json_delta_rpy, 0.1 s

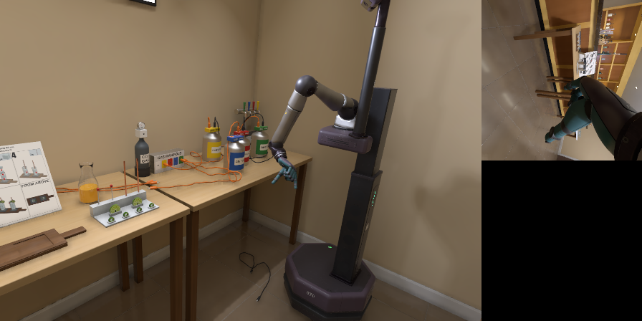R 170 408 866, -15 69 -71, -99 -16 5, 72, tips 15 -12 123, 15 106 124, 6 44 74, -10 40 66, -21 39 60. Base. Camera -454 1572 1390, 59 -75 -30, -77 -63 7

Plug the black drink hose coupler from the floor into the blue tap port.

{"arm": {"position": {"x": 0.2, "y": -1.0, "z": 0.4}, "grip": 0.74}, "base": {"forward": 2.9, "left": -24.3, "turn_left": -0.2}}
